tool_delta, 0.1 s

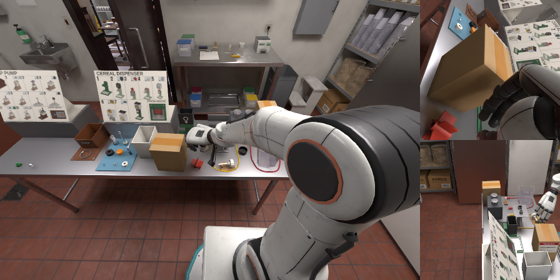R -59 626 522, 3 94 35, -91 -12 40, 14, tips 21 49 177, 33 84 178, 9 84 178, -14 57 94, -30 55 85. Base. Camera 778, 0 73 68, 100 0 0

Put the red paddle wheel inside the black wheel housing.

R534501505496511491499t500500499i500500500m500500500r501500500l501500500 B500500500
